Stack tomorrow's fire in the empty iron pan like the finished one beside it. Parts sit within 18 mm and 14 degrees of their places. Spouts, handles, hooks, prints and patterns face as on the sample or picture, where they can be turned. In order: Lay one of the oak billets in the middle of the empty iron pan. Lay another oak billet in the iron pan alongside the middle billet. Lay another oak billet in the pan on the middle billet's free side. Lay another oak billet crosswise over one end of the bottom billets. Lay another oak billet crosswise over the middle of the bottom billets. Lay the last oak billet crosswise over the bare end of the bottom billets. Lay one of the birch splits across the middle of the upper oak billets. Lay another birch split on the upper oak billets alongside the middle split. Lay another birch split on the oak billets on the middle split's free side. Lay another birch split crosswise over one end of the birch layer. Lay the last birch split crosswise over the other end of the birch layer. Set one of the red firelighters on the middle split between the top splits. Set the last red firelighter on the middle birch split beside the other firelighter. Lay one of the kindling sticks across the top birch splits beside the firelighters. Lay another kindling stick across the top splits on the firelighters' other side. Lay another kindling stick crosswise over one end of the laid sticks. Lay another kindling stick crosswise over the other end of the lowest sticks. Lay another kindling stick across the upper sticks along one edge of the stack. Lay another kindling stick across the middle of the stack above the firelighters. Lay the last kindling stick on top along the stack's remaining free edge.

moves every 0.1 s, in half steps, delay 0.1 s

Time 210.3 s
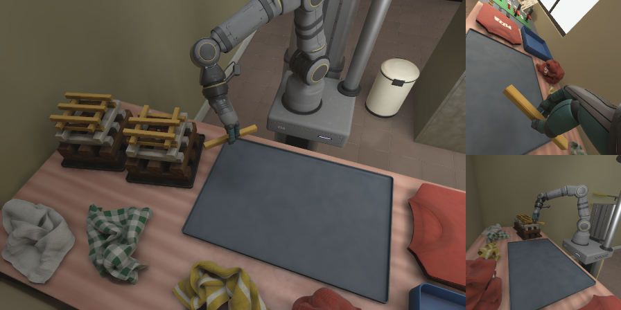C552 R493644380500600500535500406011t513527604i518550605m503551605e545584445

R378466561502532501500
R380470565500534500500
R381474567499534502500
R383480572499534502500
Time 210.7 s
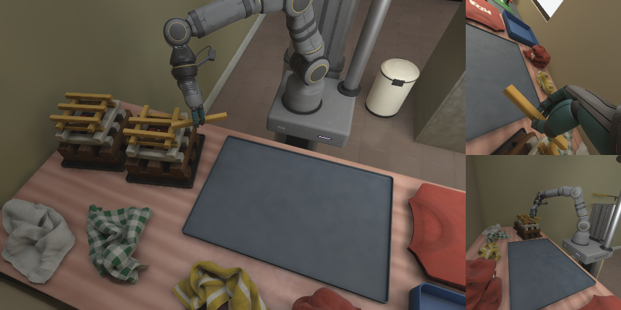C552 R472639391501600500517500401011t513527604i518550605m503551605e538586445

R385488576502534501500t502518493i499487495
R385498581502534501500
R398516578500532500500t502519493
R412534569499528502500i499486494
